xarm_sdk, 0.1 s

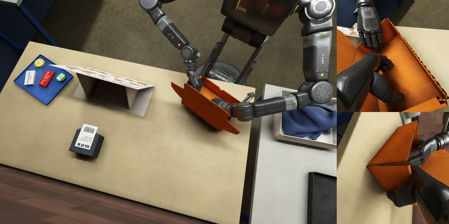R 443 -73 824, 59 -8 -81, 13 99 0, 5, tips 18 37 123, 21 57 123, 4 58 123, -12 60 122, -28 62 109. L 445 93 816, 1 -1 -100, 11 99 -1, 75, tips 15 -1 124, 20 -92 126, 4 -89 125, -12 -91 121, -27 -93 108. Base. Camera 866 85 1818, -26 -19 -95, -54 84 -2
right.set_servo_cartesian([442.6, -73.3, 823.6, -179.7, 36.2, 172.8])
right.set_gripper_position(44)
right.move_thumb(18.0, 37.4, 122.7)
right.move_index(20.8, 56.6, 122.9)
right.move_middle(4.1, 58.0, 123.1)
right.move_ring(-12.2, 60.2, 121.6)
right.move_little(-27.5, 61.7, 109.3)
left.set_servo_cartesian([445.2, 93.2, 816.4, -179.4, 0.8, 173.5])
left.set_gripper_position(661)
left.move_thumb(15.4, -0.8, 123.8)
left.move_index(20.4, -91.6, 125.6)
left.move_middle(4.4, -89.3, 124.7)
left.move_ring(-12.4, -90.9, 121.3)
left.move_little(-27.2, -92.6, 107.7)
base.move(0.0, 0.0, 0.0)

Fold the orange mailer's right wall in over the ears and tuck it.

right.set_servo_cartesian([443.3, -73.5, 803.8, -180.1, 39.8, 173.7])
right.set_gripper_position(0)
right.move_thumb(18.6, 61.1, 111.7)
right.move_index(20.6, 49.8, 119.9)
right.move_middle(4.1, 56.1, 122.1)
right.move_ring(-12.2, 60.0, 121.5)
right.move_little(-27.5, 62.1, 109.4)
left.set_servo_cartesian([442.6, 95.3, 801.7, -179.9, 0.3, 173.3])
left.set_gripper_position(627)
left.move_thumb(14.8, -5.0, 124.5)
left.move_index(20.6, -89.9, 125.6)
left.move_middle(4.4, -90.9, 125.3)
left.move_ring(-12.4, -91.1, 121.3)
left.move_little(-27.2, -91.7, 107.7)
